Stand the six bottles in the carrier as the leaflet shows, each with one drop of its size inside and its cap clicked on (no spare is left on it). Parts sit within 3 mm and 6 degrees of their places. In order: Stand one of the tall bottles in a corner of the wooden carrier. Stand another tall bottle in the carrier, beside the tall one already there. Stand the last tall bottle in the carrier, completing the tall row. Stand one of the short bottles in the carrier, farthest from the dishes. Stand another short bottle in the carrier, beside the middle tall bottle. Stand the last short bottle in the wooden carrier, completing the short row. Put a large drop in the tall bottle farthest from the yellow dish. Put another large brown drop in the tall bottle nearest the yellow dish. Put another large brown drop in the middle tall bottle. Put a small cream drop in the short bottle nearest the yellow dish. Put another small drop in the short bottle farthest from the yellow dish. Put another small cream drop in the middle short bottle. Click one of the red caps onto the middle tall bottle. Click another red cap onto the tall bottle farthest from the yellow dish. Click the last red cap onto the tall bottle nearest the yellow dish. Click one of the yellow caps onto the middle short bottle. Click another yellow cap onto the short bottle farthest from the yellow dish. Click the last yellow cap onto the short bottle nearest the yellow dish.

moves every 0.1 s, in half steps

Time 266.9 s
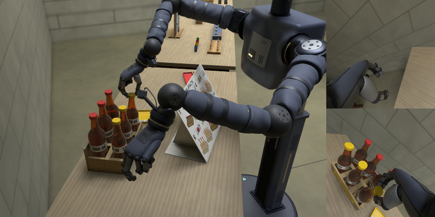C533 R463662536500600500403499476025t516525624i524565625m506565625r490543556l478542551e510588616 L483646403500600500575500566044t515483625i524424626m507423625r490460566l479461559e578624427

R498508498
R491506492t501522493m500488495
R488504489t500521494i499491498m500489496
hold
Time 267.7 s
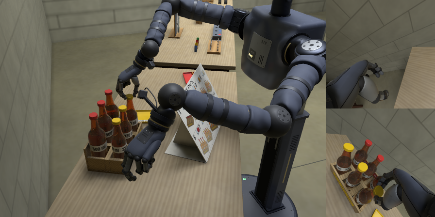C533 R461663535500600500403500476025t515525624i523565625m506566625r490543556l478542551e509588614 L483646403500600500575500566044t515483625i524424626m507423625r490460566l479461559e578624427

R500504500t500512497i499495499m500493498
Rt500501500i500500501m500500501
Rt500499500i500502500m500502500
Rt500498500i500502500m500503500
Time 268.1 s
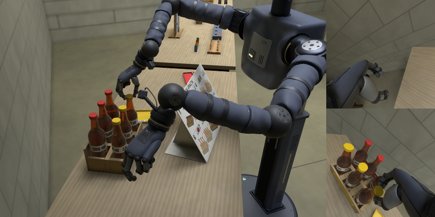C533 R461663534500600500403499476029t515524624i524567626m506567626r490543556l478542551e509588613 L483646403500600500575500566044t515483625i524424626m507423625r490460566l479461559e578624427

R502498502t500496499i500503499m500503499
R500490500t500492500i500508500m500508500r500499502l500499501
R502476502t500486500i500518499m500515499r500497503l500500503
R507458506t500484500i499523499m500518500r500499505l500499504
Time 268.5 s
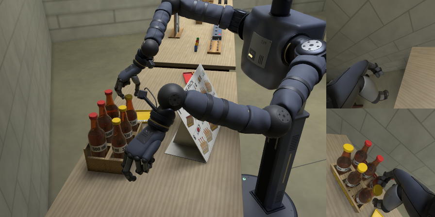C533 R461661535500600500403500476047t515515624i524577625m506577625r490542558l478541552e510587614 L483646403500600500575500566044t515483625i524424626m507423625r490460566l479461559e578624427

R518444514t500489500i500513500r500499504l501497504
R531436527i500503500l501498505e519462537
R549436540r500500502e527460550
R563440553r500500502e534470566
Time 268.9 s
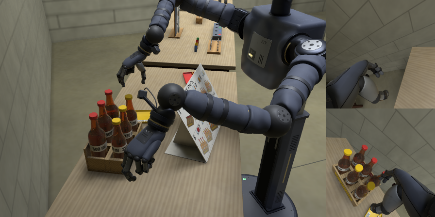C533 R468648540499600500403499476071t515504624i524590625m506589625r490541562l479539558e514579623 L483646403500600500575500566044t515483625i524424626m507423625r490460566l479461559e578624427

R568448557r500500502l500500502e537478569
R565456554r500500502l500500501
R551468543r500500502
R531480527
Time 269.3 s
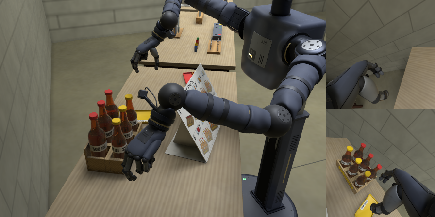C533 R482638552499600499403499476071t515504624i524589625m506590625r490541565l478539560e522576637 L483645403500600500575500566044t515483625i524424626m507423625r490460566l479461559e578624427

R516490513r500499501
R505496503
Rr500500501
hold
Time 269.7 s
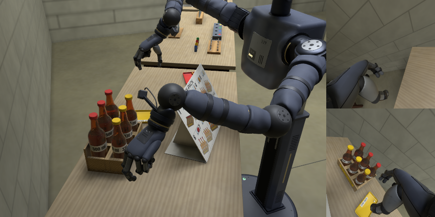C533 R484637553500600500403500476071t515504624i524589625m506590625r490540566l479539560e523576639 L483646403500600500575500566044t515483625i524424626m507423625r490460566l479461559e578624427

hold
hold
hold
hold
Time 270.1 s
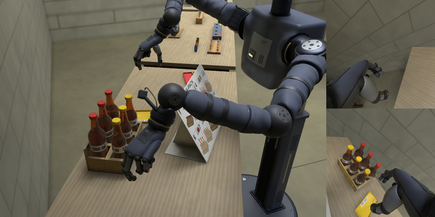C533 R484637553500600500403500476071t515504624i524589625m506590625r490540566l479539560e523576639 L483646403500600500575500566044t515483625i524424626m507423625r490460566l479461559e578624427

hold
hold
hold
hold
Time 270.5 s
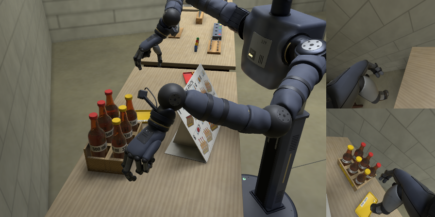C533 R484637553500600500403500476071t515504624i524589625m506590625r490540566l479539560e523576639 L483646403500600500575500566044t515483625i524424626m507423625r490460566l479461559e578624427

hold
hold
hold
hold
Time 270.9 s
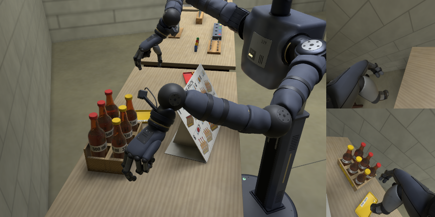C533 R484637553500600500403500476071t515504624i524589625m506590625r490540566l479539560e523576639 L483646403500600500575500566044t515483625i524424626m507423625r490460566l479461559e578624427

hold
hold
hold
hold
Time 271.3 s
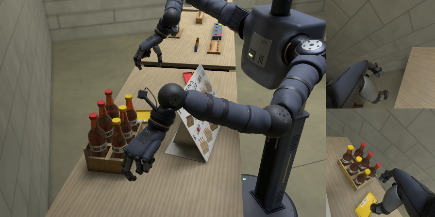C533 R484637553500600500403500476071t515504624i524589625m506590625r490540566l479539560e523576639 L483646403500600500575500566044t515483625i524424626m507423625r490460566l479461559e578624427

hold
hold
hold
hold
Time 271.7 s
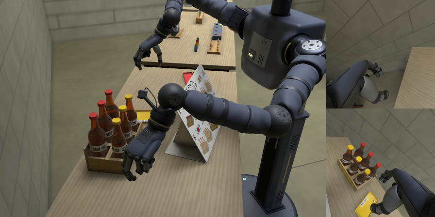C533 R484637553500600500403500476071t515504624i524589625m506590625r490540566l479539560e523576639 L483646403500600500575500566044t515483625i524424626m507423625r490460566l479461559e578624427

hold
hold
hold
hold
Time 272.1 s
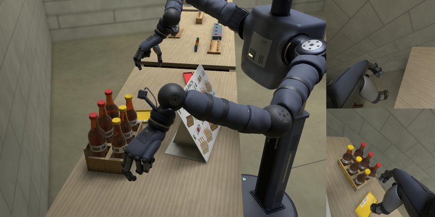C533 R484637553500600500403500476071t515504624i524589625m506590625r490540566l479539560e523576639 L483646403500600500575500566044t515483625i524424626m507423625r490460566l479461559e578624427

hold
hold
hold
hold
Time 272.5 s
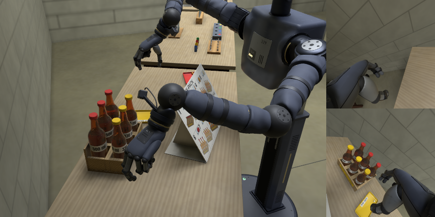C533 R484637553500600500403500476071t515504624i524589625m506590625r490540566l479539560e523576639 L483646403500600500575500566044t515483625i524424626m507423625r490460566l479461559e578624427

hold
hold
hold
hold
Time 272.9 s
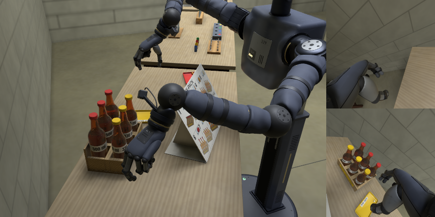C533 R484637553500600500403500476071t515504624i524589625m506590625r490540566l479539560e523576639 L483646403500600500575500566044t515483625i524424626m507423625r490460566l479461559e578624427

hold
hold
hold
hold
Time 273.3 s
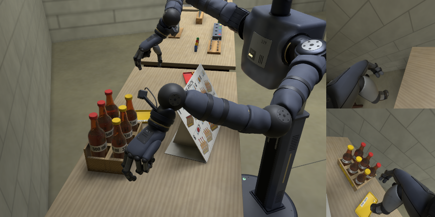C533 R484637553500600500403500476071t515504624i524589625m506590625r490540566l479539560e523576639 L483646403500600500575500566044t515483625i524424626m507423625r490460566l479461559e578624427

hold
hold
hold
hold
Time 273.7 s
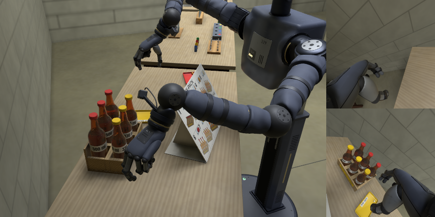C533 R484637553500600500403500476071t515504624i524589625m506590625r490540566l479539560e523576639 L483646403500600500575500566044t515483625i524424626m507423625r490460566l479461559e578624427

hold
hold
hold
hold
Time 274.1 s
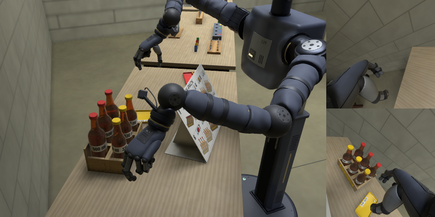C533 R484637553500600500403500476071t515504624i524589625m506590625r490540566l479539560e523576639 L483646403500600500575500566044t515483625i524424626m507423625r490460566l479461559e578624427

hold
hold
hold
hold
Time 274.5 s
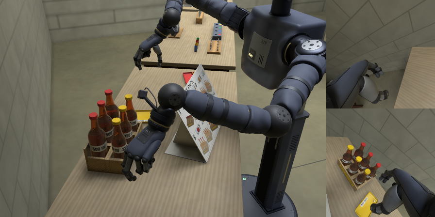C533 R484637553500600500403500476071t515504624i524589625m506590625r490540566l479539560e523576639 L483646403500600500575500566044t515483625i524424626m507423625r490460566l479461559e578624427

hold
hold
hold
hold
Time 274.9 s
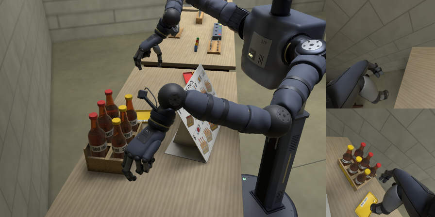C533 R484637553500600500403500476071t515504624i524589625m506590625r490540566l479539560e523576639 L483646403500600500575500566044t515483625i524424626m507423625r490460566l479461559e578624427

hold
hold
hold
hold
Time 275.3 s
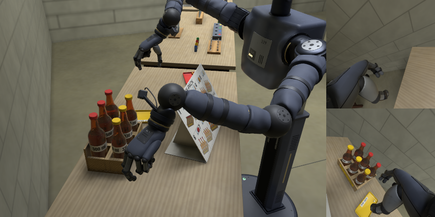C533 R484637553500600500403500476071t515504624i524589625m506590625r490540566l479539560e523576639 L483646403500600500575500566044t515483625i524424626m507423625r490460566l479461559e578624427

hold
hold
hold
hold
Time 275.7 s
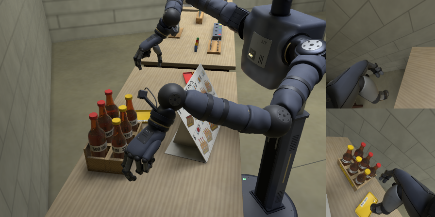C533 R484637553500600500403500476071t515504624i524589625m506590625r490540566l479539560e523576639 L483646403500600500575500566044t515483625i524424626m507423625r490460566l479461559e578624427

hold
hold
hold
hold
